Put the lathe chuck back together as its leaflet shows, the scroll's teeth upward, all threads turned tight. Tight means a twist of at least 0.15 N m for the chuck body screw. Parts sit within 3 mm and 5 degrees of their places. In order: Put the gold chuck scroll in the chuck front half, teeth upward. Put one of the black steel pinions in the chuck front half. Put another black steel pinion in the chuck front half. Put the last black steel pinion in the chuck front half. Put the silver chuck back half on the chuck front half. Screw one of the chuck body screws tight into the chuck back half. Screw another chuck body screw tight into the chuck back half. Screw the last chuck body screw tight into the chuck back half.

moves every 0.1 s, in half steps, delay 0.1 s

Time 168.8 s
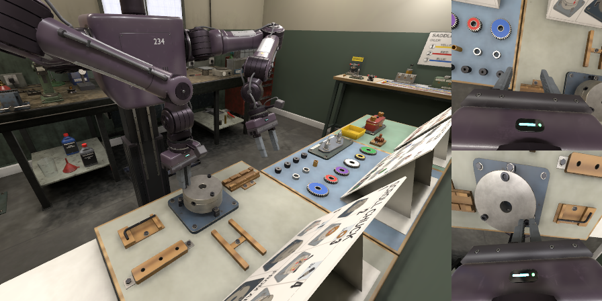C530 R471607381501600499422500437011e418501345 L542597413532588466427500432060e548510501

R495500503500610500500e494524492
R495500503502610499500
R495500503502608499500
R497500502502608499500
R497500502503610501500e499524498
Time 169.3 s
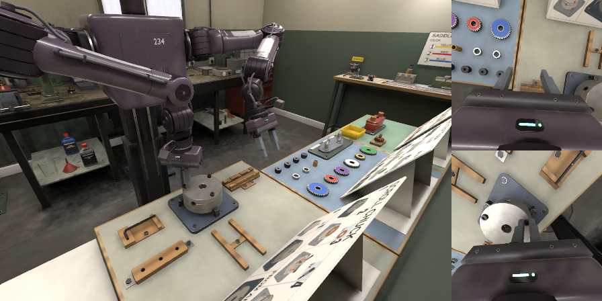C530 R471607381501600499407501536011e416508343 L542597413532588466427500432060e548510501

R497500502502610499500
R497500502500608500500e498510497
R497500502500608500500e502500499
R497500502502602499500
R497500502502564499500
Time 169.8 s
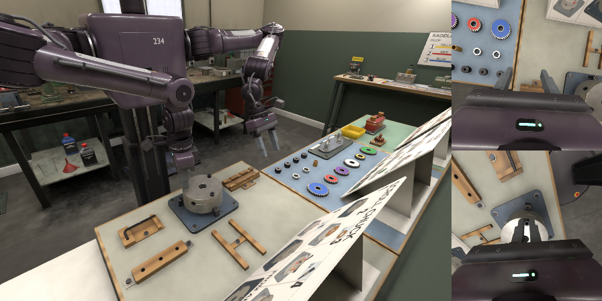C530 R471607381500600499473501596011e415510343 L542597413532588466427500432060e548509501

R497500502500522500500
hold
hold
R497500502500500500510
R497500502500500500508e504494502
hold
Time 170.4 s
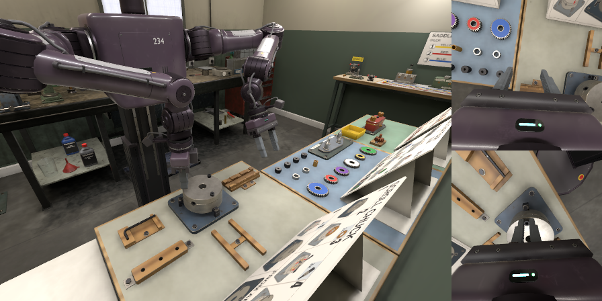C530 R471607381500600499492501600011e415512342 L542597413532588466427500432060e548510501

hold
hold
hold
R499498498500492500500
R499498498500454500500
